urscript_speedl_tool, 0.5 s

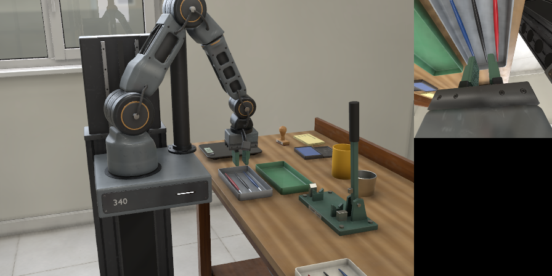R 96 480 1333, -2 99 10, -97 0 -25, 21. Camera 555, -1 29 96, 100 3 0

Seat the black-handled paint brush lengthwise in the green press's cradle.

speedl(in_tool([0.012, 0.003, 0.030, -0.01, 0.10, -0.01]), a=5)
rq_move(197)
